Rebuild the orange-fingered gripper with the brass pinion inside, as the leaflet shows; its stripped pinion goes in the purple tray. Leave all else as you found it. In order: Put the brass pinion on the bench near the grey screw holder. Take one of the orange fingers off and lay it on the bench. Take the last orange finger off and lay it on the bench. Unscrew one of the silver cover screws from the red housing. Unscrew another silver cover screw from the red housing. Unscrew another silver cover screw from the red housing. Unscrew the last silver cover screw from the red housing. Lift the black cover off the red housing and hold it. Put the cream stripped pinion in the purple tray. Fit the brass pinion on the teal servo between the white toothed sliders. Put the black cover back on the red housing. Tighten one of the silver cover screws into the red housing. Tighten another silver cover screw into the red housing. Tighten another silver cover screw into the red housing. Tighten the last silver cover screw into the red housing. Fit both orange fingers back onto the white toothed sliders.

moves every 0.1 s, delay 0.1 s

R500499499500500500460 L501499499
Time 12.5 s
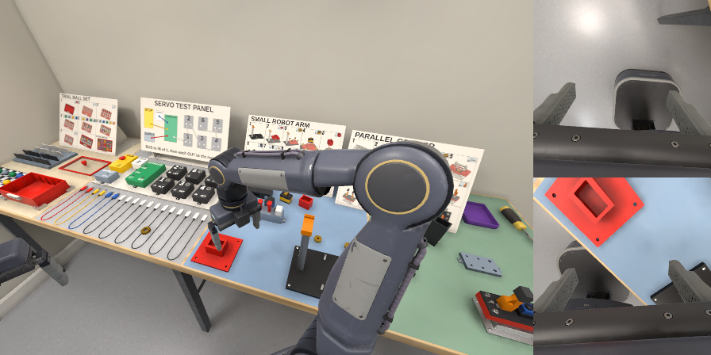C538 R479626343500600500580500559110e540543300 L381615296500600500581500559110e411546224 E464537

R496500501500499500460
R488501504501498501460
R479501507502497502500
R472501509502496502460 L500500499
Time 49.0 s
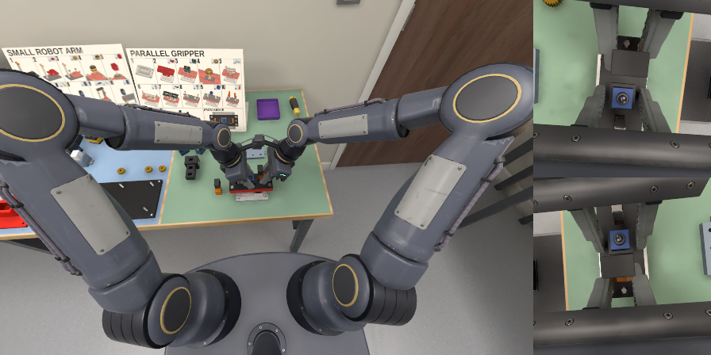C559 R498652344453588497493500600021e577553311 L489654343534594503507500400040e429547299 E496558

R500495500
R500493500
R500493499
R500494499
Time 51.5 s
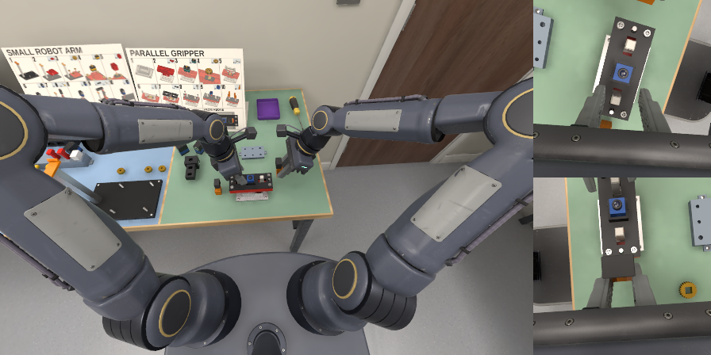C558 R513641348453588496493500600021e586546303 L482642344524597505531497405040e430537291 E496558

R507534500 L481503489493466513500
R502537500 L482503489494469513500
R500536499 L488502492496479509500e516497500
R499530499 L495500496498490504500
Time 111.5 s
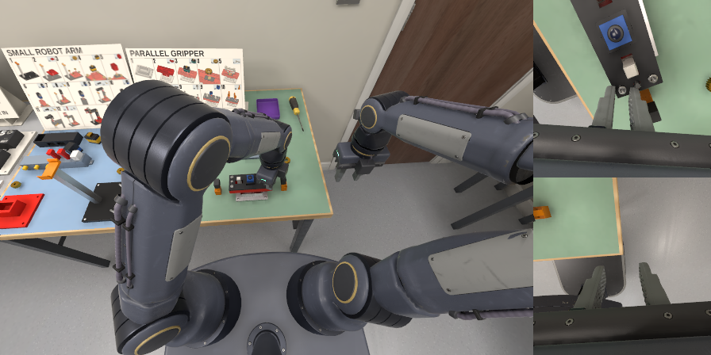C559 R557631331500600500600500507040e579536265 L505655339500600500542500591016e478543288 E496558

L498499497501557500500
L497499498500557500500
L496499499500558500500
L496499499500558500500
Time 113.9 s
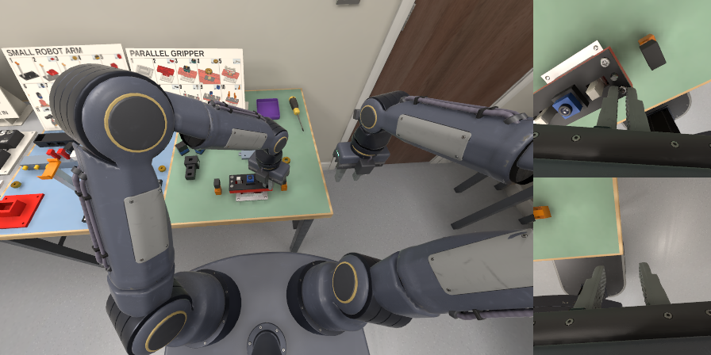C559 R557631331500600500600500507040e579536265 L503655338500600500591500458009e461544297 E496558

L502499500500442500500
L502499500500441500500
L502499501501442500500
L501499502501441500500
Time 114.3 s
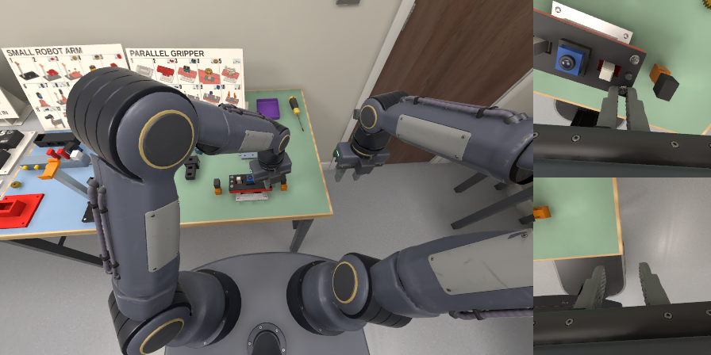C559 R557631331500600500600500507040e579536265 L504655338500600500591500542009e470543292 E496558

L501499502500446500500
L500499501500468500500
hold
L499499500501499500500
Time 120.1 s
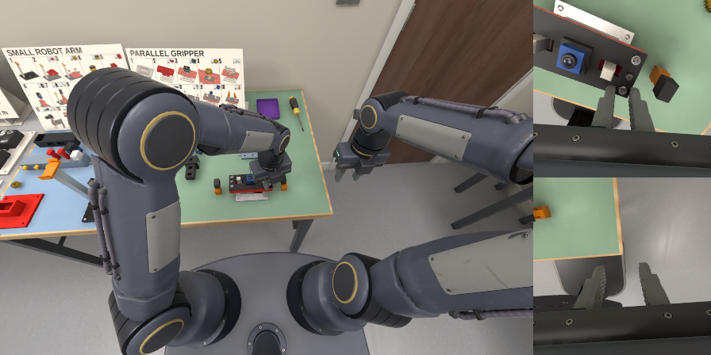C559 R557631331500600500600500507040e579536264 L504654338500600500597500525016e469543292 E496558

L497500500500558500500
L497499500500557500500
L497499500500558500500
L497499501500553500500
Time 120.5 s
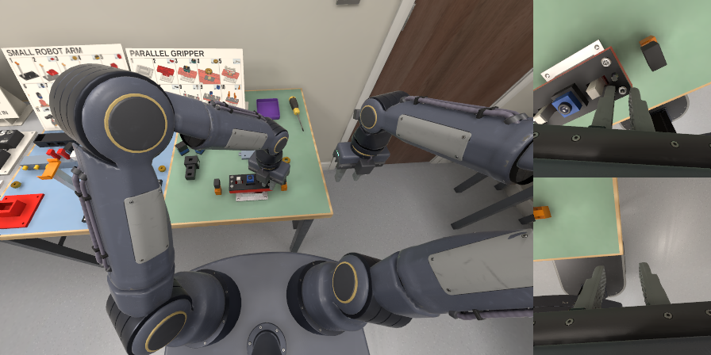C559 R557631331500600500600500507040e579536264 L503654338500600500582500443016e460544298 E496558

L498500500500533500500
hold
L500499499500501500500
L500499499
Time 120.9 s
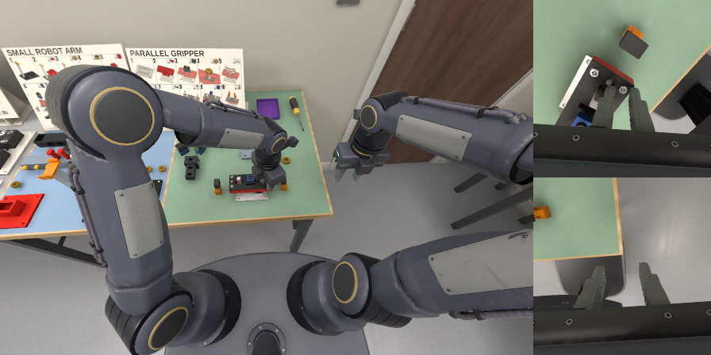C559 R557631330500600500600500507040e579536264 L503654338500600500553500415016e456545301 E496558

L500500499500500500490
hold
L499499499
hold
hold
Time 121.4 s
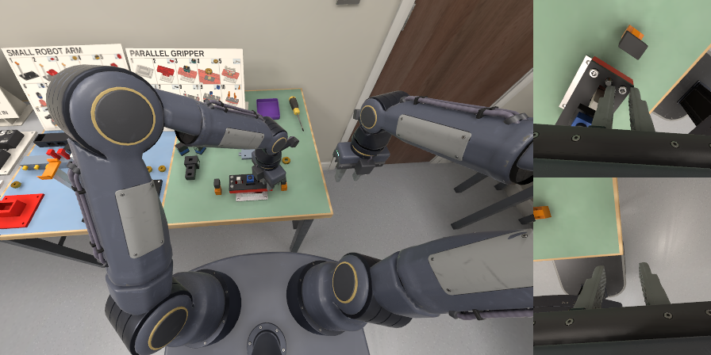C559 R557631331500600500600500507040e579536264 L503655338500600500553500415016e456545301 E496558

hold
hold
hold
L500500499500494500500
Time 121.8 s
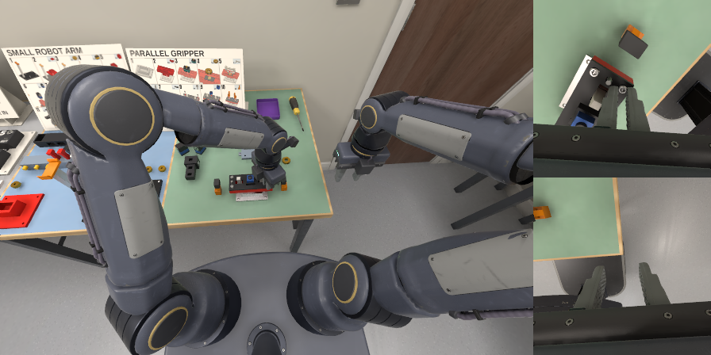C559 R557631331500600500600500507040e579536264 L502654338500600500553500415009e456545301 E496558

L501499499500473500500
L501499498500453500500
L502499498501443500500
L502499499501442500500
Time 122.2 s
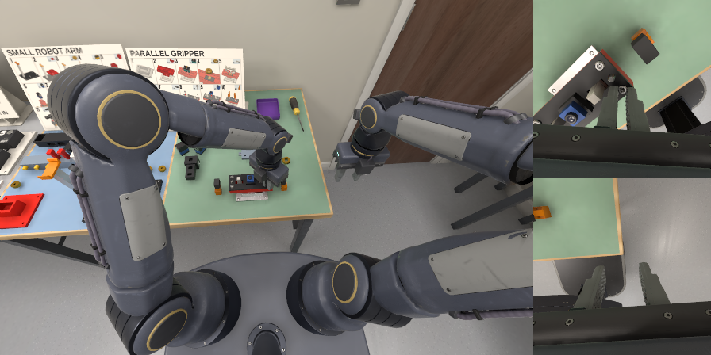C559 R557631330500600500600500507040e579536264 L503654338500600499580500440009e459544299 E496558

L502499499501442500500
L502499500500442500500
L502499501500441500500
L502499501501442500500
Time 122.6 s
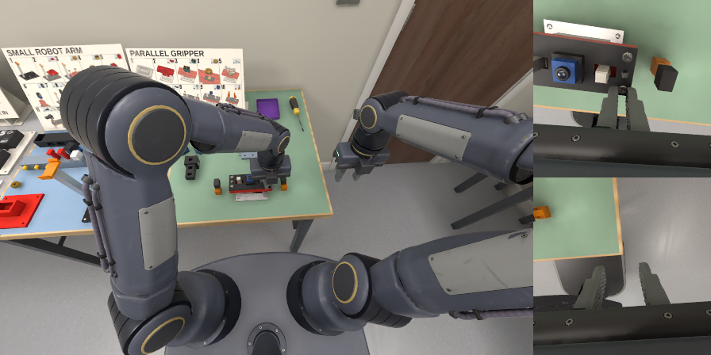C559 R557631331500600500600500507040e579536265 L504654338500600500598500522009e467543293 E496558

L501499502501443500500
L501499502501447500500
L500499501501468500500
L499499500501489500500
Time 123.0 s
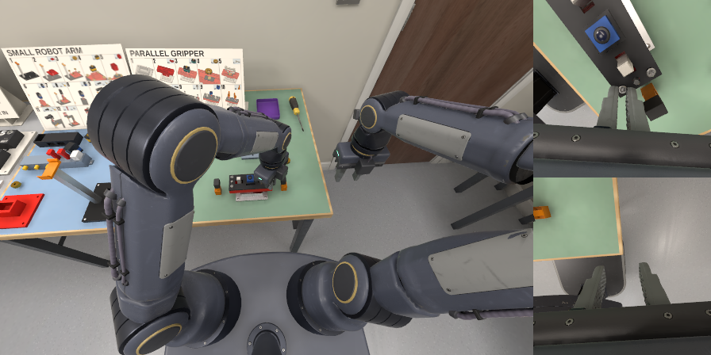C559 R557631331500600500600500507040e579536265 L505654339500600500549500587009e476543288 E496558

hold
hold
L499499500500501500507
hold
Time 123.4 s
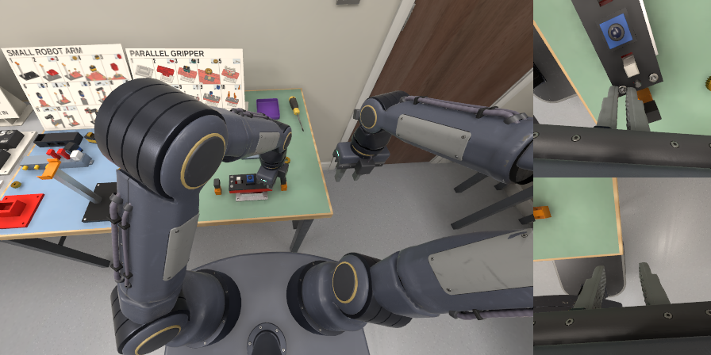C559 R557631331500600500600500507040e579536265 L505654339500600500540500592009e477543288 E496558

hold
hold
hold
hold
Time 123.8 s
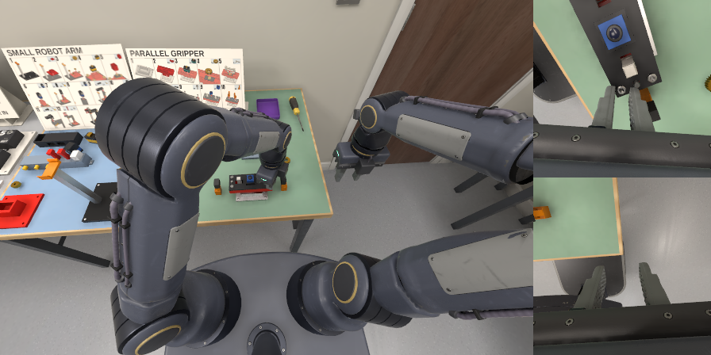C559 R557631331500600500600500507040e579536265 L505654339500600500540500592016e477543288 E496558

L499500498500506500500
L498500497500526500500
L497499497500547500500
L497499497500557500500
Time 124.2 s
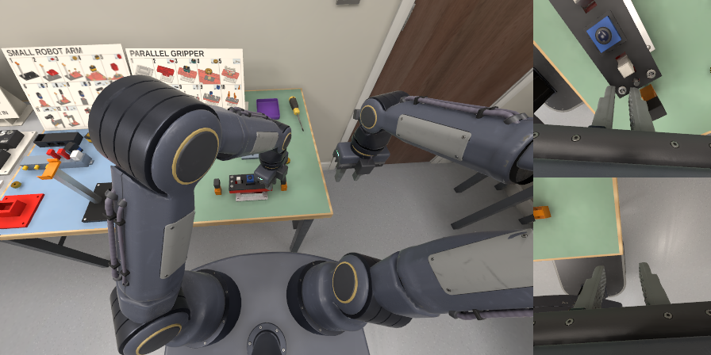C559 R557631331500600500600500507040e579536265 L505654338500600500562500579016e475543289 E496558

L497500497500559500500
L497499498500558500500
L496499499500559500500
L496499500500559500500
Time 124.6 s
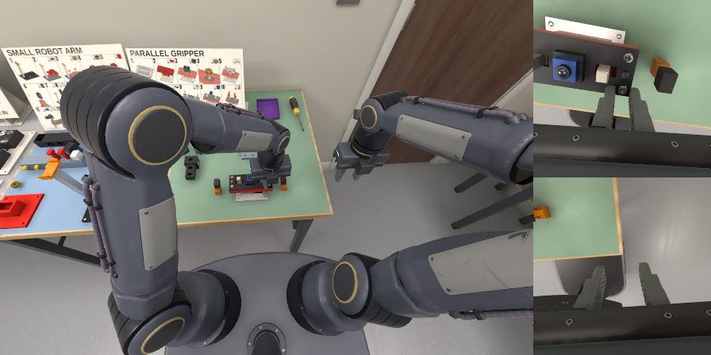C559 R557631331500600500600500507040e579536264 L504654338500600500600500503016e467543294 E496558

L497500500500558500500
L497500500500559500500
L497499501500554500500
L498499501500532500500
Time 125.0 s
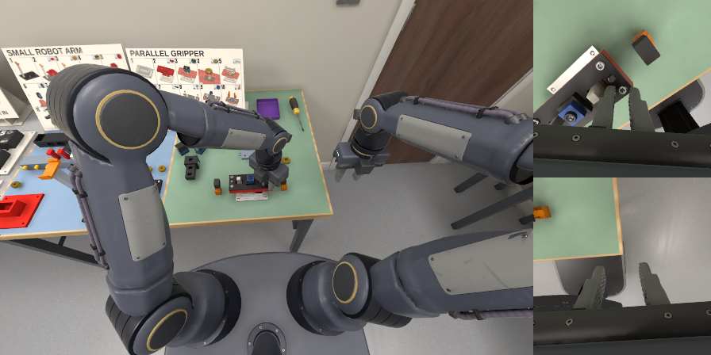C559 R557631331500600500600500507040e579536264 L503654338500600500568500427016e458544299 E496558

L499500500500511500500
hold
hold
L499499499500499500490
hold
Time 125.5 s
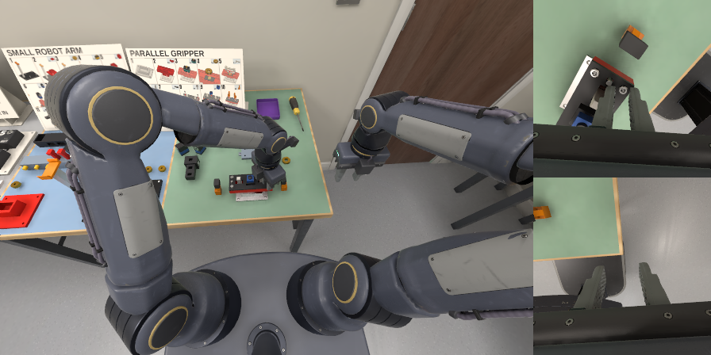C559 R557631330500600500600500507040e579536264 L503654339500600500553500415016e456545301 E496558

hold
hold
hold
hold
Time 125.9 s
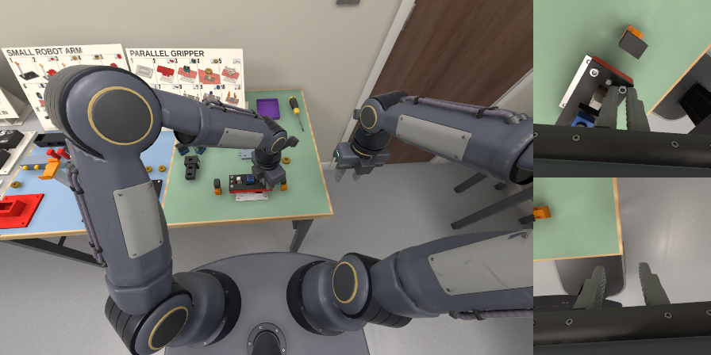C559 R557631331500600500600500507040e579536264 L503654338500600500553500415009e456545301 E496558

L500499499500495500500
L500499498500474500500
L501499498500452500500
L502499498501443500500
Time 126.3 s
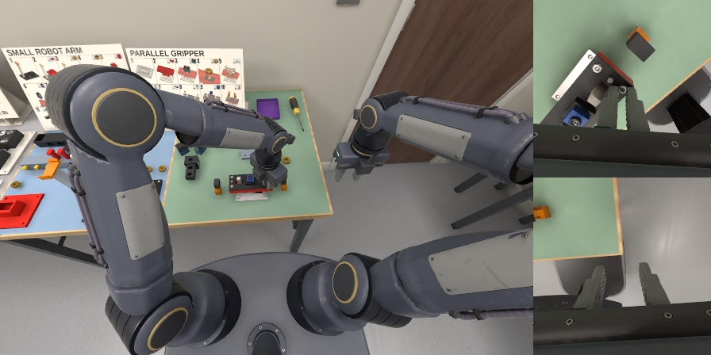C559 R557631331500600500600500507040e579536264 L503654338500600500573500432009e457545300 E496558

L502499498501442500500
L502499499500441500500
L502499500500441500500e523498486
L502499500500441500500
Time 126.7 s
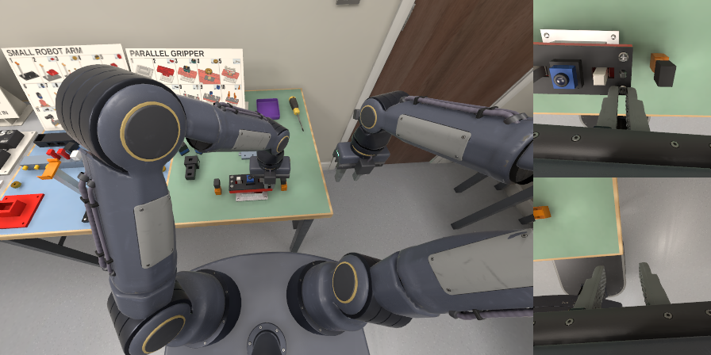C559 R557631331500600500600500507040e579536265 L504654338500600500599500512009e465543295 E496558

L502499501501442500500
L501499501501443500500
L501499501500448500500
L500499501500467500500
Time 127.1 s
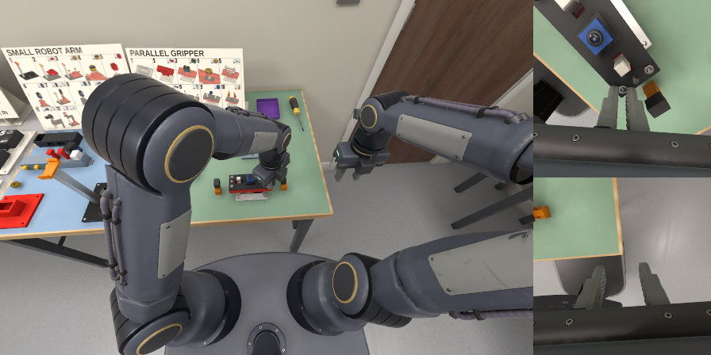C559 R557631331500600500600500507040e579536264 L505654338500600500557500582009e474543289 E496558

hold
hold
L499499499501501500507
hold
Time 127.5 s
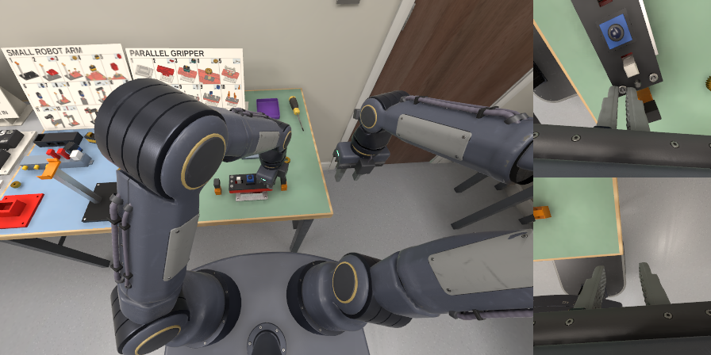C559 R557631331500600500600500507040e579536264 L505654339500600500540500592009e477543287 E496558

L499499499500500500500
hold
hold
L499500498500515500500
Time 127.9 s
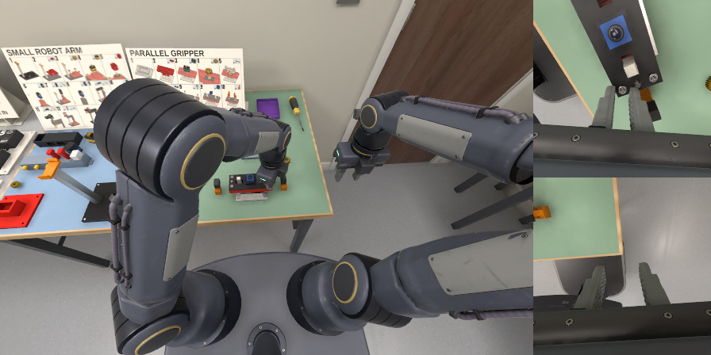C559 R557631331500600500600500507040e579536264 L505654339500600500540500592016e477543287 E496558

L498500497500538500500
L497500497500554500500
L496499498500558500500
L497499498500560500500
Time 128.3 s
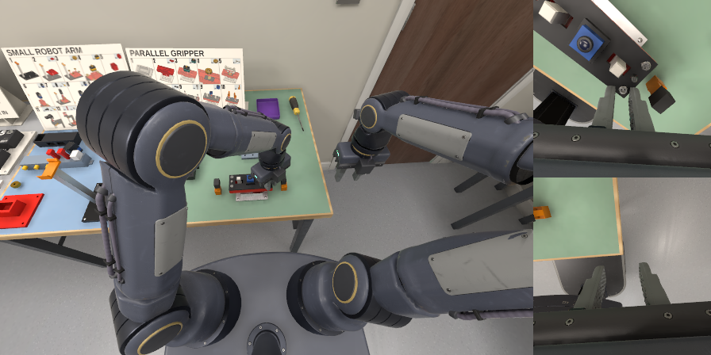C559 R557631331500600500600500507040e579536264 L505654338500600500583500555016e472543290 E496558

L497499499500559500500
L496500499500558500500
L496499500500558500500
L497499500500559500500
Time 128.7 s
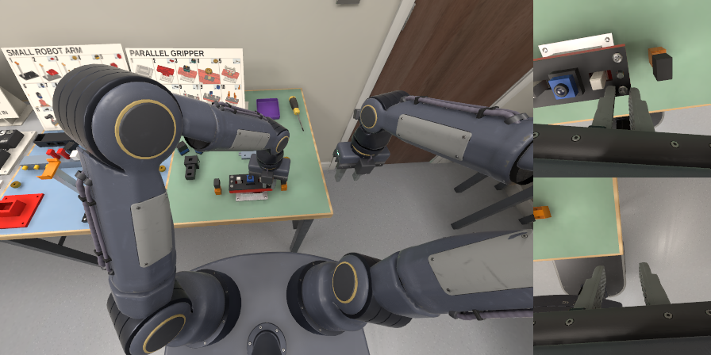C559 R557631331500600500600500507040e579536264 L503654338500600500596500472016e464543295 E496558

L497499501500559500500
L498500501500543500500
L499500500500520500500
L499500499500505500500
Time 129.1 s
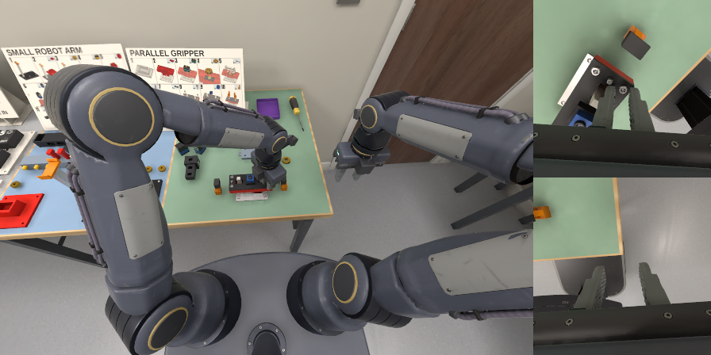C559 R557631330500600500600500507040e579536264 L503654339500600500554500416016e456545300 E496558

hold
L499499499500500500490
hold
L500499499
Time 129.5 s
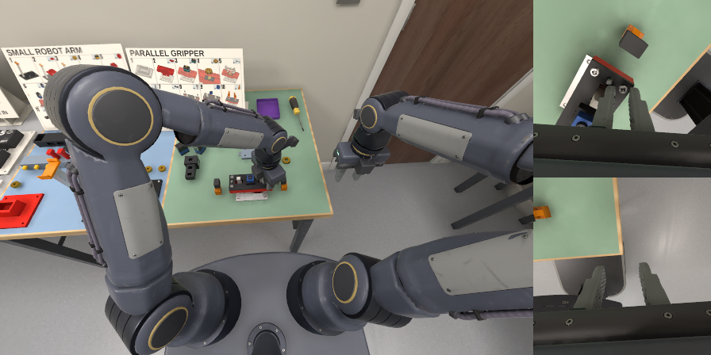C559 R557631330500600500600500507040e579536264 L502654338500600500553500415016e456545300 E496558

hold
L500499499500499500500
L500499499500484500500
L501499498500462499500
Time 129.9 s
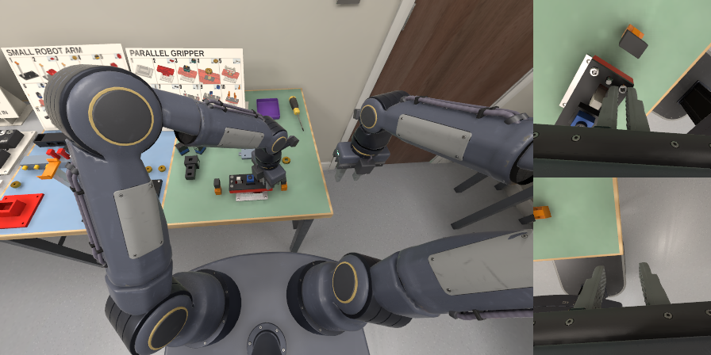C559 R557631331500600500600500507040e579536264 L502654338499600500555500417009e456545300 E496558

L502499498501446500500
L502499498501442500500
L502499499500441500500
L502499500500442500500
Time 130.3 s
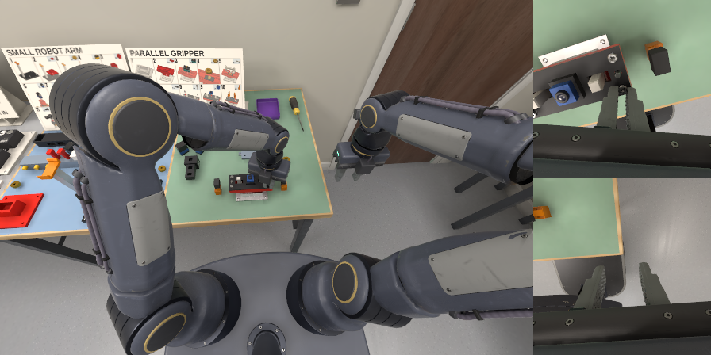C559 R557631331500600500600500507040e579536264 L503654338500600500598500479009e462543296 E496558

L502499500500441500500
L502499501501442500500
L501499501501442500500
L501499502501442500500
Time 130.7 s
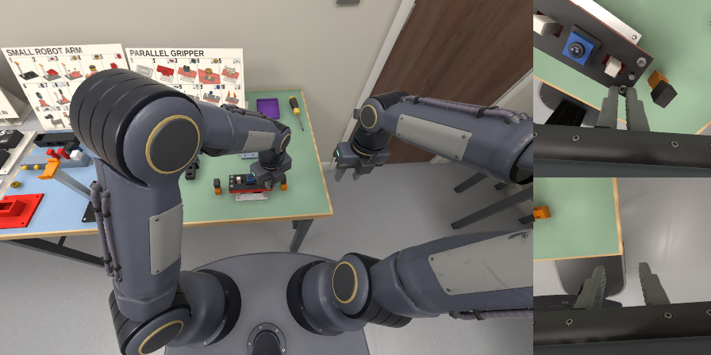C559 R557631331500600500600500507040e579536264 L505654338500600500585500552009e470542291 E496558

L500499501500457500500
L499499500500480500500
hold
hold
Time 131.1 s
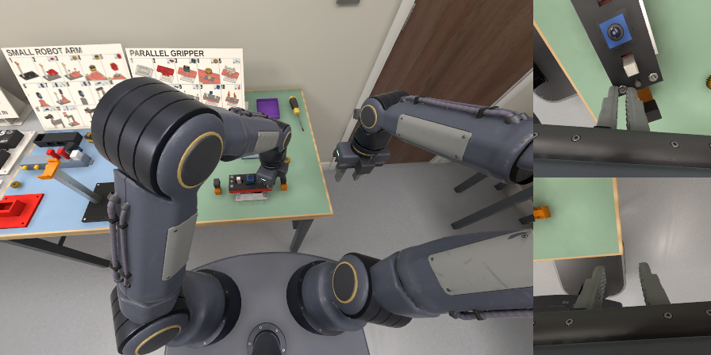C559 R557631331500600500600500507040e579536264 L505654339500600500540500592009e477543288 E496558

L498499499501500500507
hold
hold
L498499499500501501500
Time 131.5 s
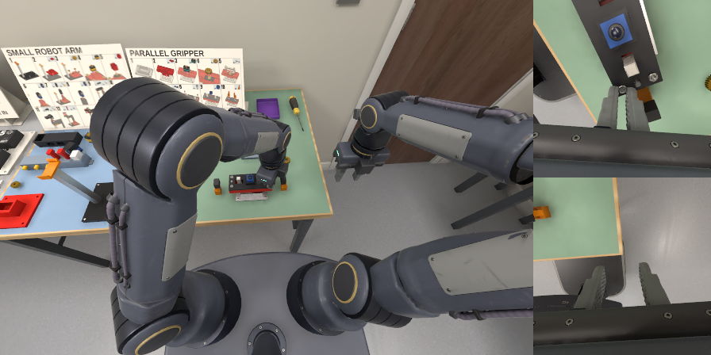C559 R557631331500600500600500507040e579536264 L505654339500600500539499592015e476543287 E496558

L499500499500506501500
L499500498500527500500
L498499497500548500500
L497499497500557500500
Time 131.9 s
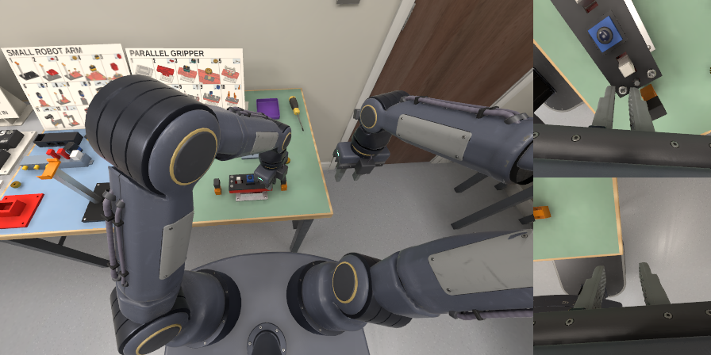C559 R557631331500600500600500507040e579536264 L505654338500600500562500578016e475543288 E496558

L497499498500559500500
L497499499500559500500
L496500499500559500500
L496500499500558500500
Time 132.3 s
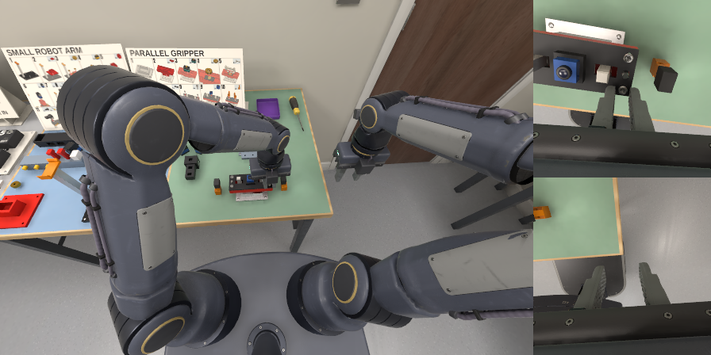C559 R557631331500600500600500507040e579536264 L504654338500600500600500504016e466543294 E496558

L497499500500559500500
L497499500500558500500
L497499501500552500500
L498500500500532500500
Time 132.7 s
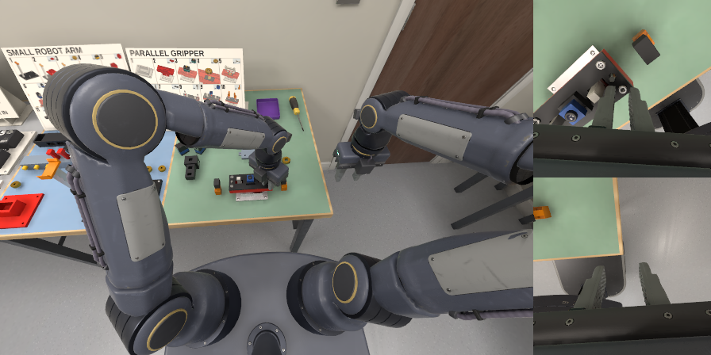C559 R557631331500600500600500507040e579536264 L503654338500600500568500426016e458544299 E496558

L499500500500511500500
hold
hold
L499499499500499500490
hold
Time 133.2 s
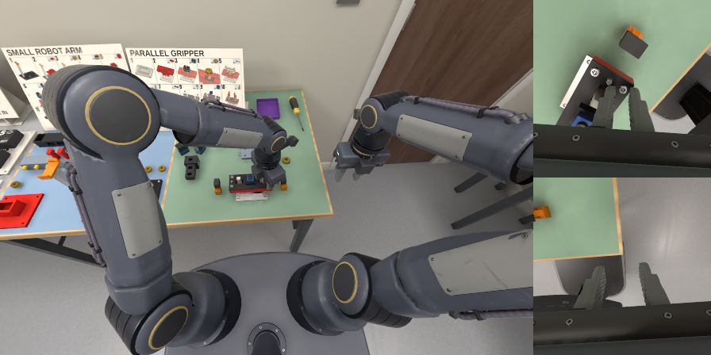C559 R557631330500600500600500507040e579536264 L502654339500600500553500415016e455545301 E496558

hold
hold
L500500499500495500500
L501500498500474500500
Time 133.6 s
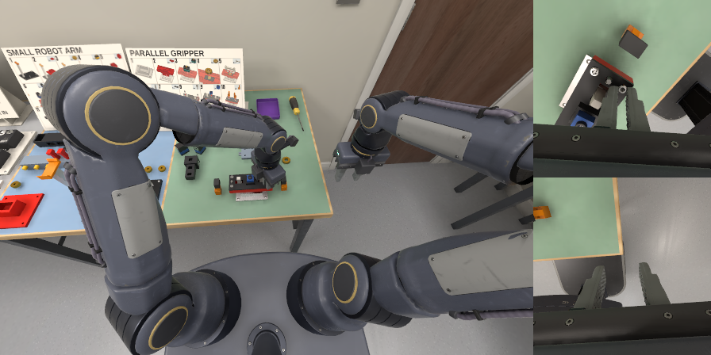C559 R557631331500600500600500507040e579536264 L502654338500600500553500415010e455545301 E496558

L501500498500453500500
L502500498500442500500
L502500498500440500500
L502500499500441500500
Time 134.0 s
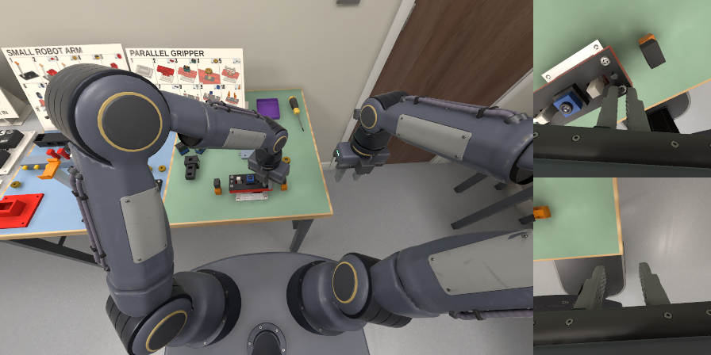C559 R557631331500600500600500507040e579536265 L503654338500600500591500458010e460544297 E496558

L502500500500442500500
L502500500500442501500
L501500501500442501500
L501500502501441500500e526500486
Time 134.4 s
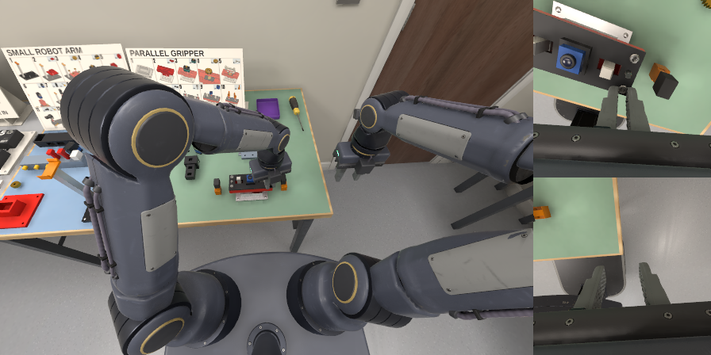C559 R557631331500600500600500507040e579536265 L504654338500600499591500542010e469542292 E496558

L500500502501448500500
L500500501501468500500
L499500500
hold
